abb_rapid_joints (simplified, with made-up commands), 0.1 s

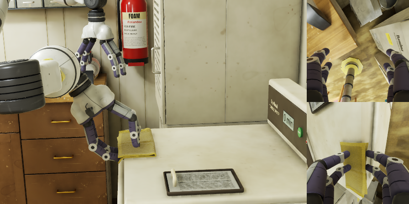R joints 101 49 -98 136 -119 85 92, 634 -260 900, 56 -3 -83, -83 4 -56, 54, tips 29 -40 234, 29 40 235, -29 40 235, -29 -40 235. L joints -13 130 13 114 -55 72 -5, 547 554 1007, 0 0 -100, 83 -55 0, 202, tips 29 117 235, 29 -117 234, -29 -117 234, -29 117 234. Torso joints 535. Camera 591 -1891 1471, 8 96 -25, 100 -9 -3
T_ROB_R: MoveAbsJ [101.5,48.7,-98.4,135.7,-118.6,85.5,92.1], v10, fine, tool0;
T_ROB_R: g_MoveTo 54.2;
T_ROB_R: Set_thumb [29.3,-40.1,234.2];
T_ROB_R: Set_index [29.5,39.7,234.9];
T_ROB_R: Set_middle [-29.5,39.8,234.6];
T_ROB_R: Set_ring [-29.5,-39.5,234.7];
T_ROB_L: MoveAbsJ [-13.2,129.5,13.2,114.4,-55.3,72.3,-5.4], v10, fine, tool0;
T_ROB_L: g_MoveTo 201.7;
T_ROB_L: Set_thumb [29.5,116.9,234.5];
T_ROB_L: Set_index [29.5,-116.9,234.5];
T_ROB_L: Set_middle [-29.5,-116.9,234.5];
T_ROB_L: Set_ring [-29.5,116.9,234.5];
Set_torso [535.5];

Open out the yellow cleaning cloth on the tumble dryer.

T_ROB_R: MoveAbsJ [101.6,48.8,-98.2,135.6,-117.8,85.6,91.9], v10, fine, tool0;
T_ROB_R: g_MoveTo 51.8;
T_ROB_R: Set_thumb [29.3,-39.5,234.7];
T_ROB_R: Set_index [29.5,36.7,233.9];
T_ROB_R: Set_middle [-29.5,37.8,233.6];
T_ROB_R: Set_ring [-29.5,-37.5,233.7];
